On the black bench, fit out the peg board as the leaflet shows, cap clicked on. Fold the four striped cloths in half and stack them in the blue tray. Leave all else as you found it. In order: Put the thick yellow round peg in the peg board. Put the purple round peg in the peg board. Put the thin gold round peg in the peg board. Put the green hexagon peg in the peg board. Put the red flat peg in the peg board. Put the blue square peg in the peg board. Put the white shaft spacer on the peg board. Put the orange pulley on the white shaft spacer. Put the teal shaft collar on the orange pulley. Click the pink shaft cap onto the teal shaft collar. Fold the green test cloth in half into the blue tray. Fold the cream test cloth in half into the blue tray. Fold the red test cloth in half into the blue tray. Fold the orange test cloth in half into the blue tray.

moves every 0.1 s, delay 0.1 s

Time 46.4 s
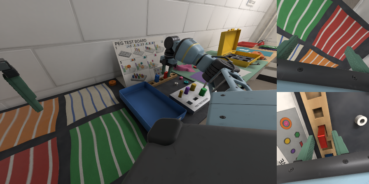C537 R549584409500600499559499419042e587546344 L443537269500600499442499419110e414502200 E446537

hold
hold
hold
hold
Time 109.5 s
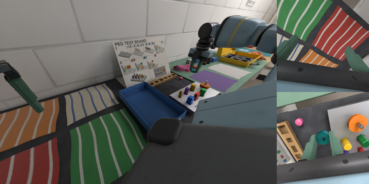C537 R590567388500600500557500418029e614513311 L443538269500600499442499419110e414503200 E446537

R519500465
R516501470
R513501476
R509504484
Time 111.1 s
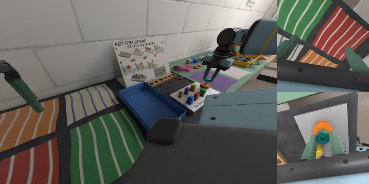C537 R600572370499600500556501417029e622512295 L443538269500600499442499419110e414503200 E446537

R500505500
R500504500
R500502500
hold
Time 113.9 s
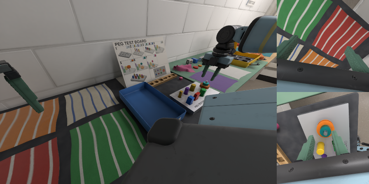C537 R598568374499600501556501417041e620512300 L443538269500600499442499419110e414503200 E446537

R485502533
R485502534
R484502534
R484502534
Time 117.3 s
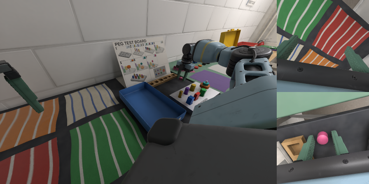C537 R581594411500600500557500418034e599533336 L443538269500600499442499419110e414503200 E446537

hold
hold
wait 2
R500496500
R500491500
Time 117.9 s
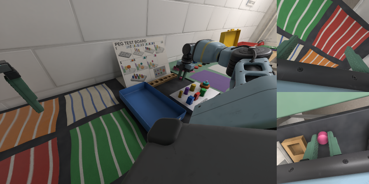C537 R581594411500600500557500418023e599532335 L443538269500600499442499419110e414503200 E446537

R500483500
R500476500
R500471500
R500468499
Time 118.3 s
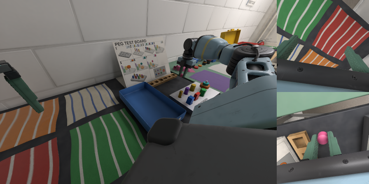C537 R581584411500600500557500418023e599531335 L443538269500600499442499419110e414503200 E446537

R501467498
R501467496
R505471488
R510477478e517476478
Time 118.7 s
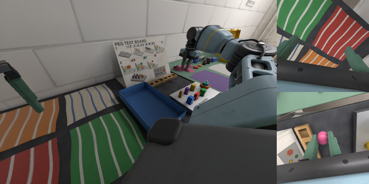C537 R582570408500600500557500418023e600527334 L443538269500600499442499419110e414503200 E446537

R515486468e525473468
R518494461500501500500
R519500458
R519501458
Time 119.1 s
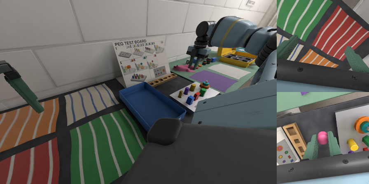C537 R589567393500600501556501417023e611517318 L443538269500600499442499419110e414503200 E446537

R518501459
R518501460
R516501465
R513501471
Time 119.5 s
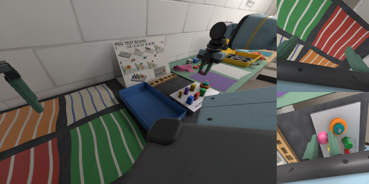C537 R597567377500600501556501417023e620513302 L443538269500600499442500419110e414503200 E446537

R509503479
R506506487
R503508494
R501508498
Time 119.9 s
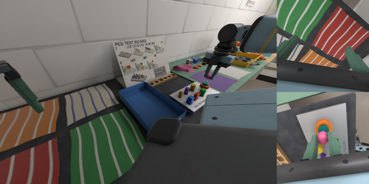C537 R600569370500600500556500417023e623513295 L443538269500600499442499419110e414503200 E446537

hold
hold
hold
R500502500
R500504500
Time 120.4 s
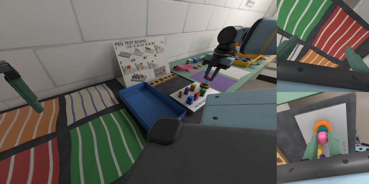C537 R600570370500600500556500417023e623514295 L443538269500600499442499419110e414503200 E446537

R499505500
R499505500
R500505500
R500504500
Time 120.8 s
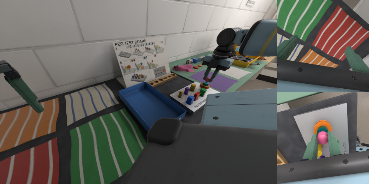C537 R600572370500600501556500417023e623514295 L443538269500600499442499419110e414503200 E446537

R500504500
R500504500
hold
R500501500
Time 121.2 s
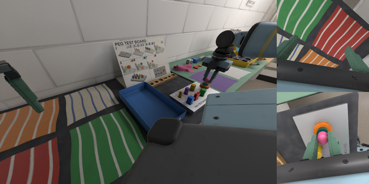C537 R600574370500600501556500417023e623515295 L443538269500600499442499419110e414503200 E446537

hold
hold
R500501500
R500502500
R500503500
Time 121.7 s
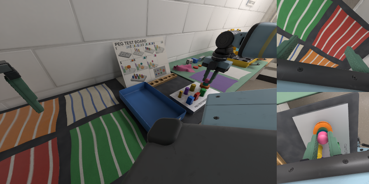C537 R600574370500600501556501417023e623515296 L443538269500600499442500419110e414503200 E446537

R500504500
R500505500
R500506500
R500507500
R500507500
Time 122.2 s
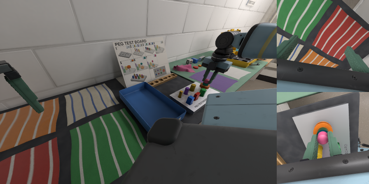C537 R600575370500600501556501417023e623515296 L443538269500600499442500419110e414503201 E446537

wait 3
R500506500
R500504500
R500502500
R500500500
R500499500
R500498500
R500497500
hold
hold
R500497500501501500525
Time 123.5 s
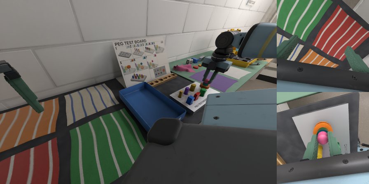C537 R600575370500600500556500417023e623515296 L443538269500600499442499419110e414503200 E446537

hold
R500499499500500500500
hold
R500501500
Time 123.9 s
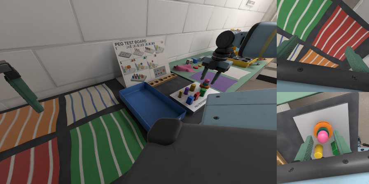C537 R600574370500600501556501417048e623515295 L443538269500600499442499419110e414503200 E446537

hold
hold
R500497500
R500493500
R500486500
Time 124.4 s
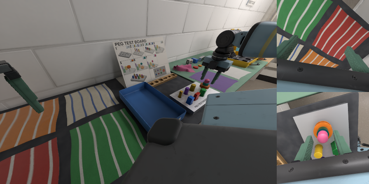C537 R600573370500600501556501417048e623514295 L443538269500600499442499419110e414503200 E446537

R500480499
R499476499
R497475498
R491476495
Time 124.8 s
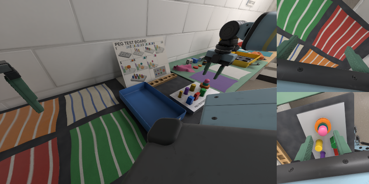C537 R599563370500600501556501417048e622512295 L443538269500600499442499419110e414503200 E446537

R485478491
R477482486
R470485483
R466487480
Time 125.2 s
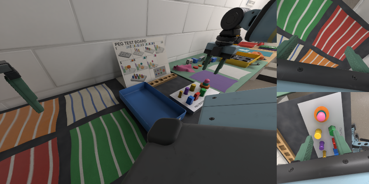C537 R590555364500600501556501417048e621508293 L443538269500600499442499419110e414503200 E446537

R465487479e500501500
R465487479e501503503
R466488480
R466488480
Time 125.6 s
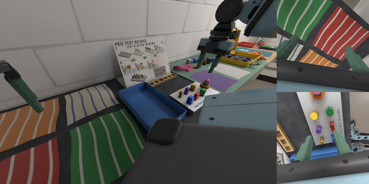C537 R575549355500600501556501417048e620507293 L443538269500600499442499419110e414503200 E446537

R465487480
R466487480
R468489481e493495509
R474491485e496503514
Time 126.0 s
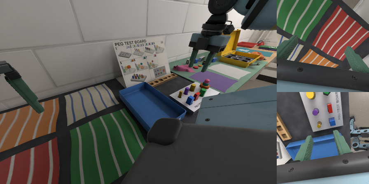C537 R561544347500600501556501417048e617503295 L443538269500600499442499419110e414503200 E446537

R480493488e495502513
R486495492
R491497495
hold
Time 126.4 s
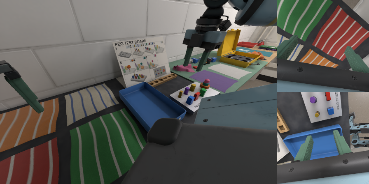C537 R554541343500600501556501417048e616503298 L443538269500600499442499419110e414503200 E446537

R499500500
R500500500
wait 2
R500501500
R499503501499500501500
R498505502498500502500e502508507
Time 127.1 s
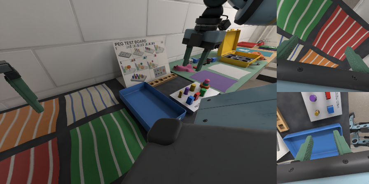C537 R554541343499600501556501417048e616503299 L443538269500600499442499419110e414503200 E446537

R497508503497501503500e503513511
R495511503497502504500e504517513
R493514504496502505500e503520515
R490516504495502506500e502523518
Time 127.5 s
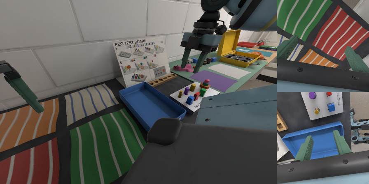C537 R552545344494600496554500416048e617510304 L443538269500600499442500419110e414503200 E446537

R487518504494502506500e501526521
R483519504493501506500e498528525
R479520503493500506500e495532528
R475520502493500506500e491532529
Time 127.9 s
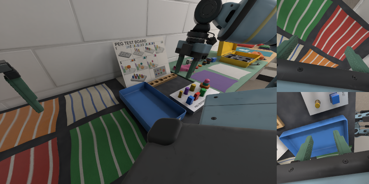C537 R545553345485598487553497415048e616522314 L443538269500600499442500419110e414503200 E446537

R470519500493500505500e486532531
R466518498493499504500e480530533
R462516496494497503500e476528533
R459513494494496502500e471525533
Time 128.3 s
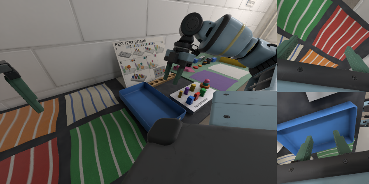C537 R532561345479595477554492416048e608535328 L443538269500600499442499419110e414503200 E446537

R457510491495496501500e467521532
R456508488497495500500e463517530
R455505485498495500500e459512528
R456502483500495499500e457506525 Le500499499
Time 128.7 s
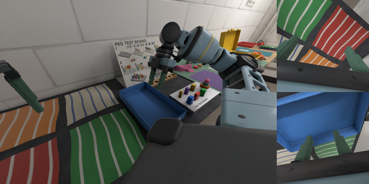C537 R513565340480593470560487421048e592543341 L443537269500600499442499419110e414503200 E446537

R458499482501495497500e455501523
R458496480503494497500e452494520 Le500500499
R461496478504495496500e453490516
R466494479506496496500e456486511 Le500500500
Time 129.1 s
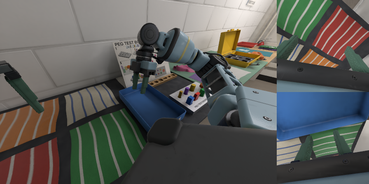C537 R495564332487595471566486426048e572541350 L443538269500600499442499419110e414502200 E446537

R470494480507496496500e459484507
R473494480508496497500e462483504
R476494481509497497500e465480501
R479494483508498497500e468478498
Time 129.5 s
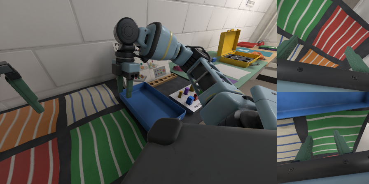C537 R482562323494598481569491428048e555534352 L443538269500600499442499419110e414503200 E446537

R482494485508499497500e472480497
R486495487508499498500e476483496
R489496490507499498500e480486496
R491497492506499498500e485487496
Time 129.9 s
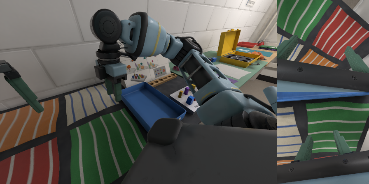C537 R475560317498600494570497429048e544526350 L443538269500600499442499419110e414502200 E446537

R493497494504500499500e489489496
R495498496503500500500
R498499498502500500500
R499500499
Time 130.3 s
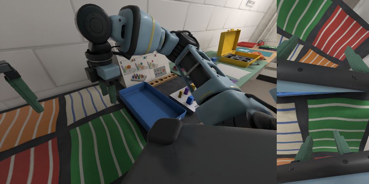C537 R473558315500600500570500429048e540522349 L443538269500600499442499419110e414502200 E446537

hold
R500500500
hold
hold
B499497499
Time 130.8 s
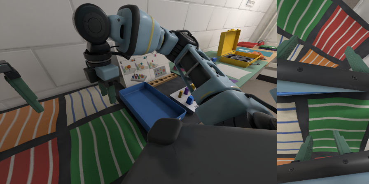C537 R473558314500600500570500429048e540522349 L443538269500600499442499419110e414502200 E446537

B498493498
B497488496
B495483495
B494479493
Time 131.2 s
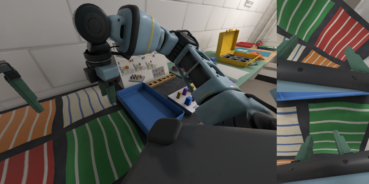C537 R473558314500600500570500429048e540522349 L443538269500600499442500419110e415502200 E446537

B493476492
B492472491
B491469490
B491466489
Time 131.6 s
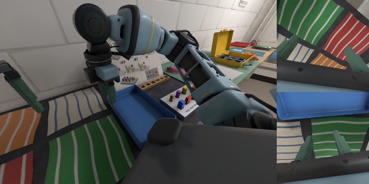C537 R473558314500600500570500429048e540522349 L443538269500600499442500419110e414502200 E446537

B490465489
B489463489
B489463488
B489462488
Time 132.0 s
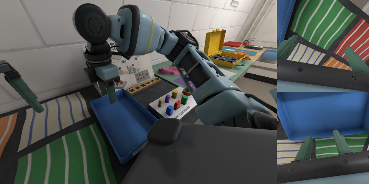C537 R473558314500600500570500429048e540522349 L443538269500600499442499419110e414502200 E446537

B489463488
B490464488
B490466489
B491468490
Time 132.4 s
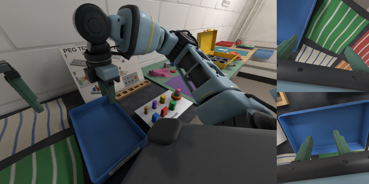C537 R473558314500600500570500429048e540522349 L443538269500600499442499419110e414502200 E446537

B492470491
B493473491
B493477492
B494482494
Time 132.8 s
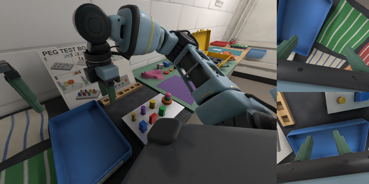C537 R473558314500600500570500429048e540522348 L443538269500600499442499419110e414502200 E446537

B496486496
B498490497
hold
hold
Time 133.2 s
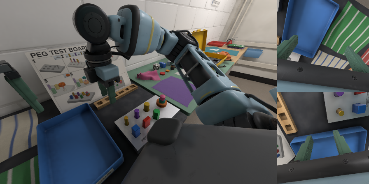C537 R473558314500600500570500429048e540522348 L443538269500600499442499419110e414502200 E446537

hold
hold
hold
hold
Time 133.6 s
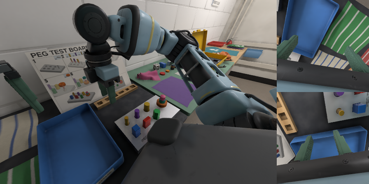C537 R473558314500600500570500429048e540522349 L443538269500600499442499419110e414502200 E446537

E509501
E532503
E564506
E598509
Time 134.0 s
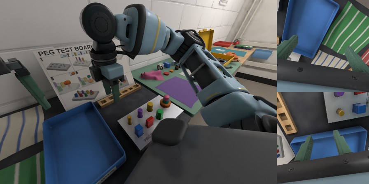C538 R482558317500600500562500422048e553522344 L448537275500600499433499425110e412502210 E452538

E624512
E639514
E641514
E629512
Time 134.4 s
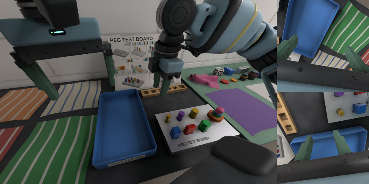C541 R532557314500600500511500401048e607521299 L481536296500600500404499472110e416501260 E484541

E604510
E569507
hold
hold
